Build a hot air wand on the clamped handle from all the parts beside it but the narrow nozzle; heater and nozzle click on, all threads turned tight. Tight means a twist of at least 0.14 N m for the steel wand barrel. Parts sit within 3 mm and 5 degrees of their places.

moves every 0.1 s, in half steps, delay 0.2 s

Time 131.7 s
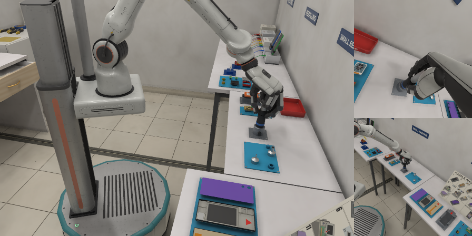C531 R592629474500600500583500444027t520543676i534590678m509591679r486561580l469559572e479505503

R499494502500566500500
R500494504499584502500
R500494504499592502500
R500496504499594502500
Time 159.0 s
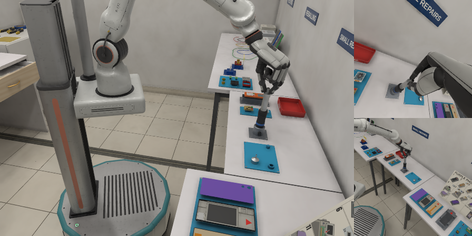C531 R592605474501600499587499450000t521552676i523582678m509562596r486559585l469557577e467499504

R497498501500500500500t500497500i500503500
Rt500493500i499506500m500500502r500499502l501500501
R497492501t500488500i499511500m500499504r500500503l501500502
R497484501500498500500t500484500i499515500m500498505r500500503l500500502
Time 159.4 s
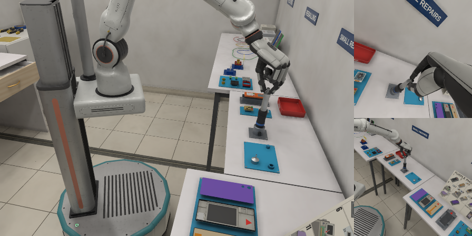C531 R592604474501600499587499450003t521549676i523585678m509562597r486558586l469557578e467499504

R497466501t500483500i499518500m499499505r500500503l500500502
R497450498t500482500i499518500r500500503l500500502
R498434499i500511500m500501503r500500503l501500502
R497426501i500505500m500501502r500500503l501500502
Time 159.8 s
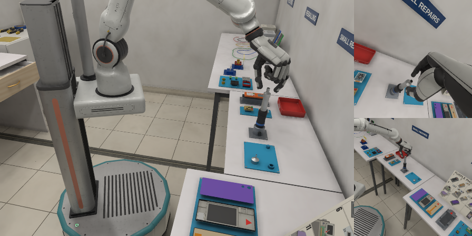C531 R592599474501600499587499451031t521530676i521604678m509561603r486558590l469557581e464498504

R497434501r500499502l501499502
R497444501
R498464499
R498478499l500499501
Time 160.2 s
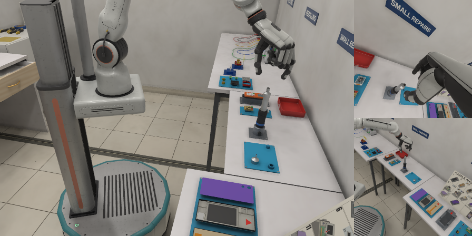C531 R592585474501600499587499451045t521521676i521612678m509562605r486558593l470556584e461497505

R500488500
hold
R497500501
hold
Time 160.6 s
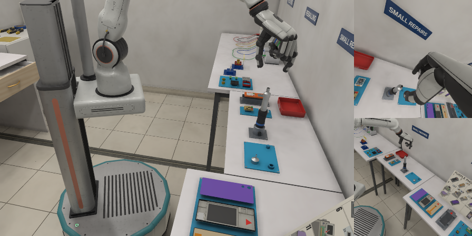C531 R592580474501600499587499451045t521521676i521612678m509562605r486557594l469555585e460496505

hold
hold
hold
hold
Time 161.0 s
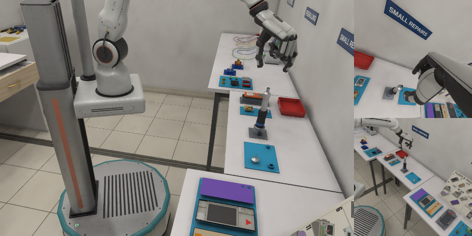C531 R592581474501600499587499451045t521521676i521612678m509562605r486557594l469555585e460496505

hold
hold
hold
hold
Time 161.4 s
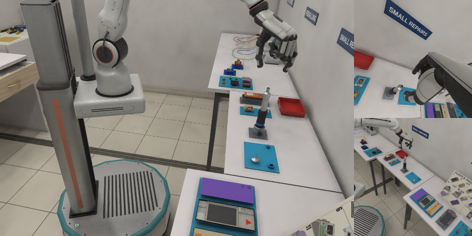C531 R592581474501600499587499451045t521521676i521612678m509562605r486557594l469555585e460496505

done
